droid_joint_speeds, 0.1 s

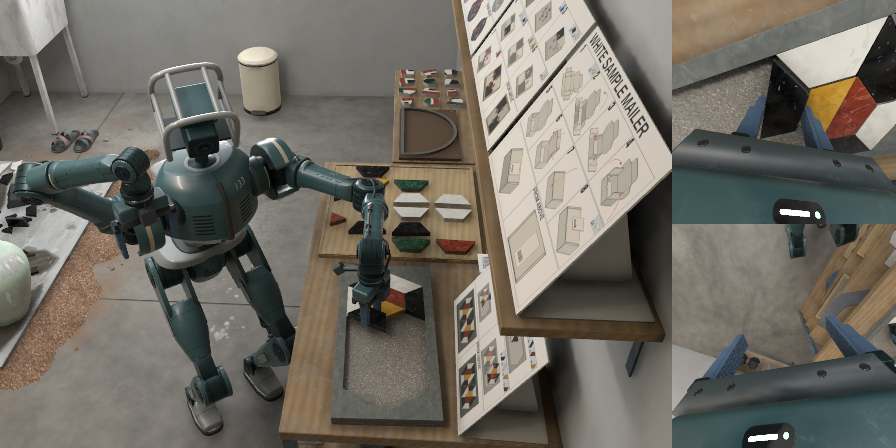R joints -6 137 44 97 -36 107 -142, 320 -266 1161, 0 0 -100, 0 100 0, 110. L joints 92 24 -80 64 86 -100 62, 582 166 884, 1 0 -100, -38 93 0, 48. Torso joints 255. Base. Camera 1554 -581 2130, -66 44 -61, 57 82 -3

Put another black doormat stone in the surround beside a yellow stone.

[0.00, 0.00, 0.00, 0.00, 0.00, 0.00, 0.00, 0.00, -0.03, 0.04, 0.00, 0.10, 0.00, 0.01, 0.06, 0.65, 0.000, 0.000, 0.000, 0.00]
